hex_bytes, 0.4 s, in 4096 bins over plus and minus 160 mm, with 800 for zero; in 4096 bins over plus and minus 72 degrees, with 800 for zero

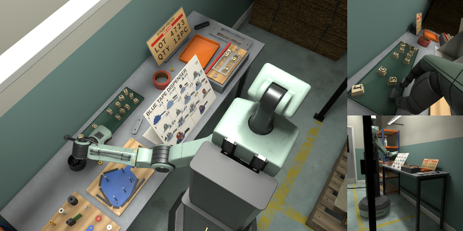R -398 1387 660, -20 97 15, 56 -1 83, 14, tips 19 33 149, 20 80 150, 8 52 90, -13 48 79. Base. Camera 2296, -2 87 50, 100 2 0

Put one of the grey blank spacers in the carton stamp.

8227F28ED8097F8805E08800800800800800800800800800800800800800800800
